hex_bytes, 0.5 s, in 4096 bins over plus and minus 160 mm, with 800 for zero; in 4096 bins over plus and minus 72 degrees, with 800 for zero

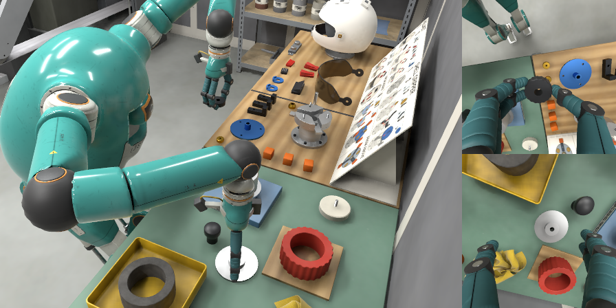R 36 677 533, 0 100 1, -1 -1 100, 126, tips 0 -76 145, 12 74 147, -12 74 147. L -11 624 1023, 0 100 1, 59 -1 81, 34, tips 0 26 145, 12 -25 146, -12 -25 146. Base. Camera 800, 3 63 78, 100 -4 0

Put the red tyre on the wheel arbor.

25F96280C800800800000800800800800800800800800800800800800800800800D81800800800800800800800800800800800800
